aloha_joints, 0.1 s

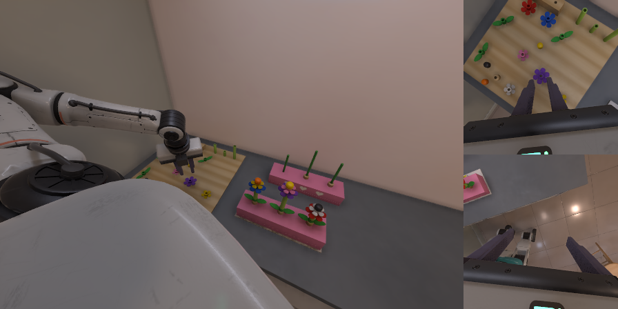R joints -29 130 54 112 128 -92 51, 365 -246 339, 0 0 -100, 0 -100 0, 128. L joints 61 112 -79 135 65 -73 100, 267 518 106, 13 32 -94, 93 -36 1, 30. Torso joints 393. Base. Head 51 40. Camera 123 66 552, 48 60 -64, 78 -63 0
[1.072, 1.952, -1.386, 2.351, 1.134, -1.277, 1.740, 0.23, -0.508, 2.271, 0.949, 1.956, 2.239, -1.599, 0.886, 1.00, 0.393, 0.000, 0.000, 0.000, 0.891, 0.693]

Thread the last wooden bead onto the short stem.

[1.044, 2.107, -1.465, 2.350, 1.121, -1.148, 1.683, 0.23, -0.508, 2.271, 0.949, 1.956, 2.239, -1.599, 0.886, 1.00, 0.393, 0.000, 0.000, 0.000, 0.891, 0.693]
